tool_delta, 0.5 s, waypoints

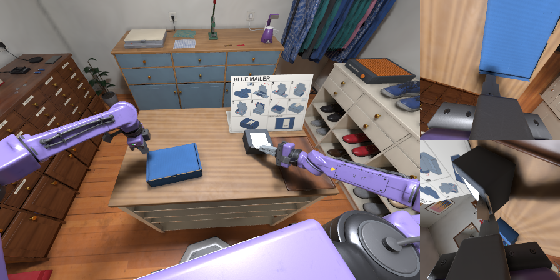R 245 581 406, -68 42 60, 3 83 -55, 1. L -279 552 376, 0 100 1, 23 1 -97, 0. Base. Head -16 52. Camera 1536, 0 79 62, 100 0 0

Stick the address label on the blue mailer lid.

R495478493498500502499 L501500500 B500500500
